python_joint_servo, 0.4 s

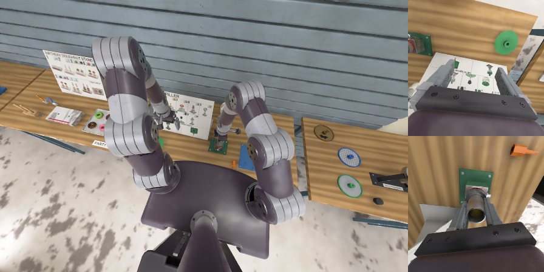R joints -30 55 14 100 0 11 -77, 389 -2 883, 0 0 -100, -96 -29 0, 37. L joints 21 18 29 115 0 18 -21, 347 298 1017, 0 0 -100, 0 100 0, 94. Torso joints 829. Base. Camera 4 16 1684, 43 10 -90, 23 -97 0
right.servo_j([-0.516, 0.967, 0.244, 1.740, -0.004, 0.189, -1.343])
right.gripper.move(0.037)
left.servo_j([0.361, 0.309, 0.508, 2.006, 0.001, 0.319, -0.361])
left.gripper.move(0.094)
torso.move(0.829)
base.move(0.000, 0.000, 0.000)

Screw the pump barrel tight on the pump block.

right.servo_j([-0.516, 0.959, 0.260, 1.728, -0.002, 0.195, -0.484])
right.gripper.move(0.028)
left.servo_j([0.360, 0.310, 0.508, 2.005, 0.000, 0.319, -0.361])
